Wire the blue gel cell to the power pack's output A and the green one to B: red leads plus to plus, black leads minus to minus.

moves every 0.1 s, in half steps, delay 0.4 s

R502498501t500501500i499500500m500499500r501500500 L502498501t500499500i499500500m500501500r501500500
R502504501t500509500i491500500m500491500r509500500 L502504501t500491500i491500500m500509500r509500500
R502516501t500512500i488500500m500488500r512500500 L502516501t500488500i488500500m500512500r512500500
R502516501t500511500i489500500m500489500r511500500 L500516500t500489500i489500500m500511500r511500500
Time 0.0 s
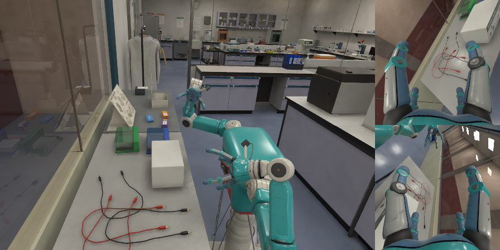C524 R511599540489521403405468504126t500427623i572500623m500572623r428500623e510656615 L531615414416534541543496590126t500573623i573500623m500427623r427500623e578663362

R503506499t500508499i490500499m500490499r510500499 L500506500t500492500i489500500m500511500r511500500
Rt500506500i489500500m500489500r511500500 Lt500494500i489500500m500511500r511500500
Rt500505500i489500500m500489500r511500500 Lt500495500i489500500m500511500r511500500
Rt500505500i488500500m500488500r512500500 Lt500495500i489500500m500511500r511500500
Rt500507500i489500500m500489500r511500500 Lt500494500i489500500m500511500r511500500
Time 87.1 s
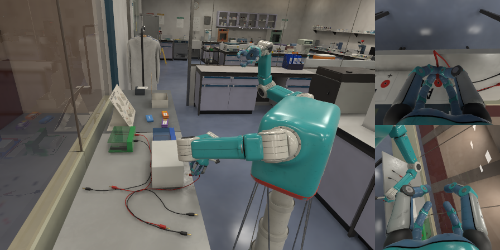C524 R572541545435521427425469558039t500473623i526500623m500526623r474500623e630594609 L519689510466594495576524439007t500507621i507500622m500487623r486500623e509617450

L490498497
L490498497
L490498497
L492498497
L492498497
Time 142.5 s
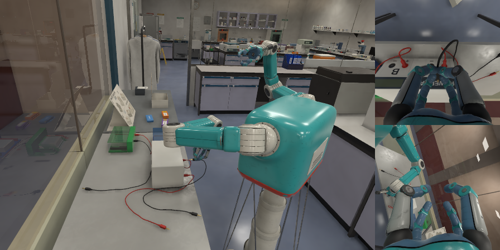C524 R574541553425521437434469568039t500473623i526500623m500526623r474500623e641594608 L522671517468595495578523442007t500507621i508500622m500487623r485500623e494610465

L492536504t500486491i477500483m500528481r526500483
L496522500t500488492i480500485m500525483r523500485
L500510498
L500500500
hold
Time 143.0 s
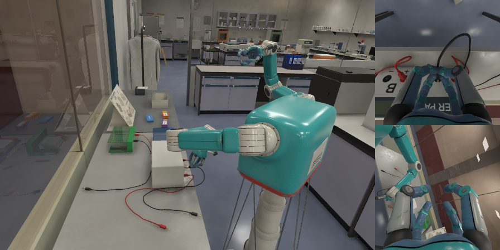C524 R574541553425521437434469568039t500473623i526500623m500526623r474500623e641594608 L517687523467594494577524441006t500507621i508500622m500487623r485500623e497617467

hold
hold
hold
L496498496
L492498495
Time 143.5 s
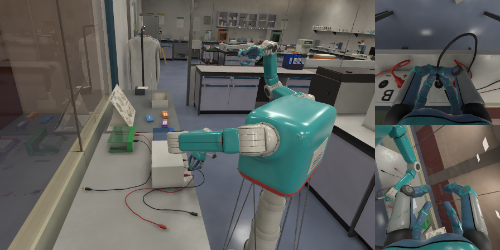C524 R574541553425521437434469568039t500473623i526500623m500526623r474500623e641594608 L517690523467594495577524441007t500507621i508500622m500487623r485500622e498619467

L490498495
L490498495
L490498495
L490496495
L490496497
L492498499
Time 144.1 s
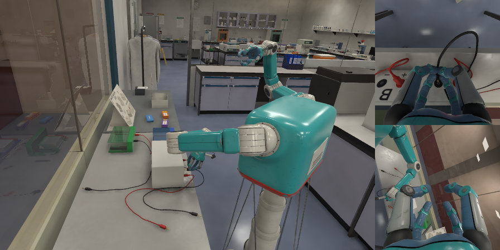C524 R574541553425521437434469568039t500473623i526500623m500526623r474500623e641594608 L515690522467594495577524441007t500507621i508500622m500487623r485500622e497619466

L492498499
L492496497t500485490i477500482m500528480r526500482
L496496498t500487491i479500484m500527482r525500484
Lt500486491i477500483m500528481r526500483
L498496498t500483489i474500480m500531477r529500480
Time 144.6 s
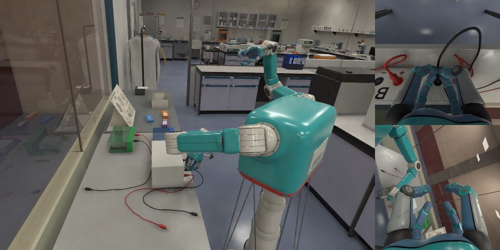C524 R574541553425521437434469568039t500473623i526500623m500526623r474500623e641594608 L512690522467594495577524441006t500507621i508500622m500487623r485500623e496618464

Lt500482487i472500477m500533474r531500477
L496496498
L488496497
L480498495
L472498494
L470498494
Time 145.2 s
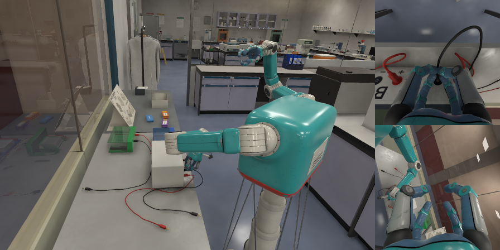C524 R574541553425521437434469568039t500473623i526500623m500526623r474500623e641594608 L511690521467594495577523441006t500507621i508500622m500487623r485500623e496618464

L472498494
hold
hold
hold
L488498497
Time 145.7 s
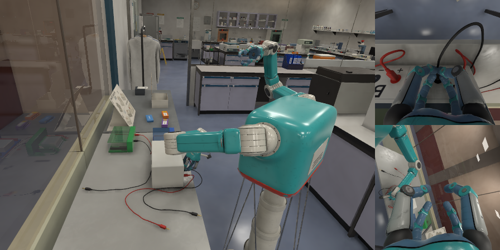C524 R575541553425520437434468568039t500473623i526500623m500526623r474500623e641594608 L509690521468595495577523441006t500507621i508500622m500487623r485500623e495618462

L496498498500500502500
L500498498
L504498500500500500500
L506498500
Lt500487491i478500484m500527481r525500483
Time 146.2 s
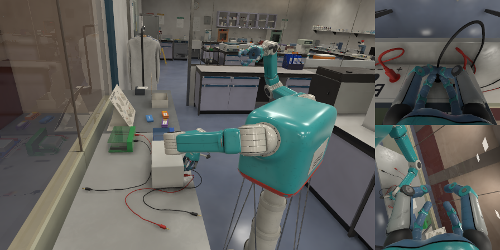C524 R575541553425520437434469568039t500473623i526500623m500526623r474500623e641594608 L508690521468595495577523441006t500507621i508500621m500487623r485500623e495617462

Lt500486491i477500483m500528480r526500483
Lt500484489i475500480m500531477r529500480
Lt500483488i474500479m500532476r530500478
L504498500t500491493i483500487m500523484r522500486
Lt500507500i502500497m500503495r504500496
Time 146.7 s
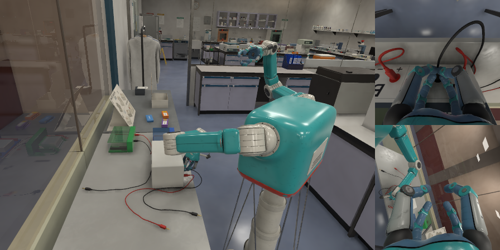C524 R574541553425521437434469568039t500473623i526500623m500526623r474500623e641594608 L508690521468595495577523441006t500507621i508500621m500487623r485500623e495618462

Lt500516502i517500501m500488499r490500500
L506496500t500519503i520500502m500485500r487500501
L508492500t500518503i519500503m500484501r486500501
L506488500t500508501i509500501m500492501r493500501
L508482500t500501500i502500500r498500500e498486506
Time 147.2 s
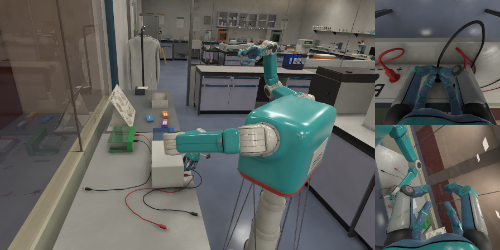C524 R574541553425521437434469568039t500473623i526500623m500526623r474500623e641594608 L508690521468595495577523441007t500508620i508500621m500487623r485500622e495618462

L510472499i499500500m500501501r501500500
L510452499
L506432500
L498412500500504500500
L490400505500512500500
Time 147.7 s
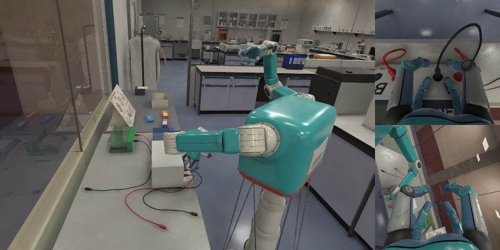C524 R574541553425521437434469568039t500473623i526500623m500526623r474500623e641594608 L510688521468595495577523441042t500528623i528500623m500472623r472500623e495616463

L473396516500526500500
L456400527498538500500
L444406532498550500500e487434483
L442416534500558500500e486440475
L444428530502564500500
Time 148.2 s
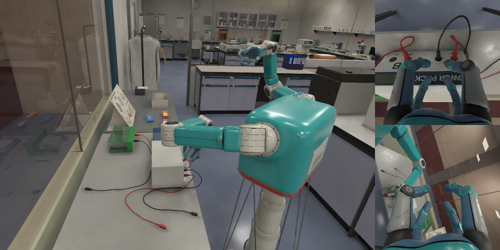C524 R574541553425521437434469568039t500473623i526500623m500526623r474500623e641594608 L510669522468595497575523437040t500527623i527500623m500473623r473500623e491606462

L451444523500564500500
L459452517500564500500
L467462510500564500500
L474468504500564500500
L482472497500564500500
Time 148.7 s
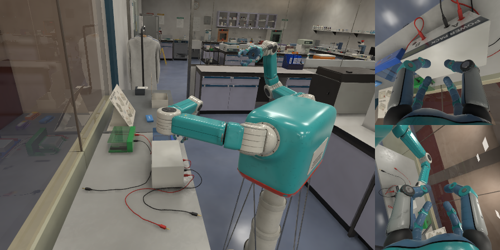C524 R574541553425521437434469568039t500473623i526500623m500526623r474500623e641594608 L496645530471595512537523410040t500527623i526500623m500474623r473500623e488590456

L487478491500564500500
L493482484500564500500e492496462
L500484476500564500500e494494464
L508488469500564502500
L512494461500564500500
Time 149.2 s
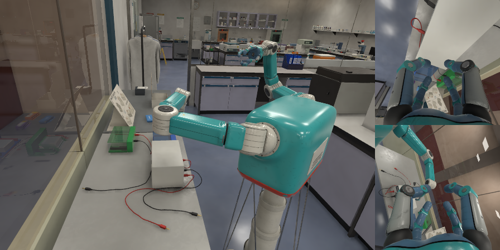C524 R574541553425521437434469568039t500473623i526500623m500526623r474500623e641594608 L487635533483595526480522405040t500527623i526500623m500474623r473500623e485586448

L513490455500564500500
L521496447500564500500
L524498440500564500500
L526502434500564500500
L528504428500564500500e501500448
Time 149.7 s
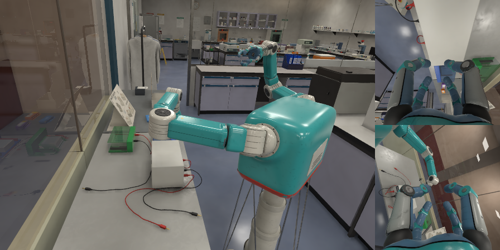C524 R574541553425521437434469568039t500473623i526500623m500526623r474500623e640594608 L487632527500595531429522433040t500527623i526500623m500474623r473500623e484586438

L529508422500564500500e503500446
L533512416500564500500e506498439
L534516410500564500500e508504441
L534518406500564500500e512504441
L534524404500564500500e516496435
